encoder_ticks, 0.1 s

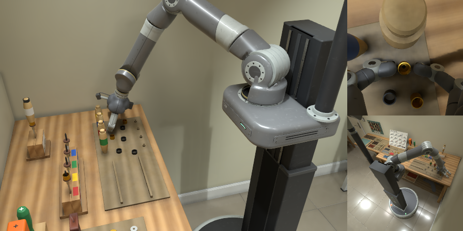R joints 61 62 15 93 -27 10 71, 514 -475 865, 31 -16 -94, -30 -95 6, 27, tips 0 -26 158, 30 122 159, 0 24 160, -30 125 156. Torso joints 917. Base. Camera 631 819 1721, -26 -80 -54, -95 31 1
2746,2753,2222,3107,1746,2158,2861,27,0,-26,158,30,122,159,0,24,160,-30,125,156,917,0,0,2048

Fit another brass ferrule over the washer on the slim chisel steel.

2745,2753,2222,3107,1746,2158,2862,18,0,-21,158,30,125,156,0,19,160,-30,126,156,917,0,0,2048
